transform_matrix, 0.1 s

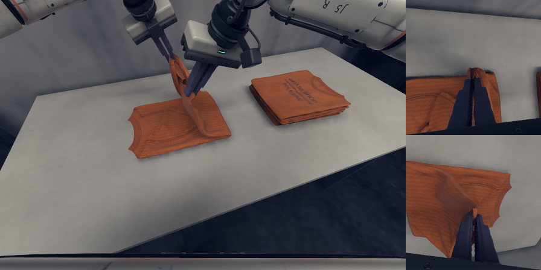R 511 33 220, 19 42 -89, -33 88 34, 5. L 700 112 220, 41 -19 -89, 33 -88 34, 5. Base. Head 0 52. Camera 146 0 489, 62 0 -78, 0 -100 0
right matrix: -0.925 -0.329 0.189 0.511 -0.229 0.881 0.415 0.033 -0.303 0.341 -0.890 0.220; gripper: 0.005
left matrix: 0.848 0.332 0.414 0.700 0.437 -0.879 -0.189 0.112 0.301 0.341 -0.890 0.220; gripper: 0.005
base: 0.000 0.000 0.000
head: 0.002 0.902

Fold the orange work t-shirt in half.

right matrix: -0.932 -0.298 0.204 0.511 -0.196 0.892 0.408 0.014 -0.303 0.341 -0.890 0.220; gripper: 0.007
left matrix: 0.860 0.298 0.415 0.703 0.407 -0.890 -0.204 0.087 0.309 0.344 -0.887 0.220; gripper: 0.007
base: 0.000 0.000 0.031
head: 0.000 0.902
